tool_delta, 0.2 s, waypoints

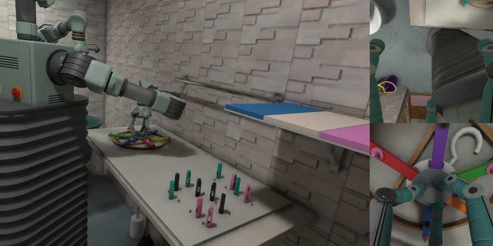R -186 389 1218, 1 100 0, -66 0 75, 25, tips 0 -19 145, 23 0 145, -8 17 144. L -509 113 1234, 0 100 0, 93 0 -36, 142, tips 0 82 147, 71 -41 147, -71 -41 147. Base. Camera 1279, 3 25 97, 99 -10 0

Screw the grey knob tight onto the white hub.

R503499507499501525485t500514494i475500491m509481491 L500500500 B500500500
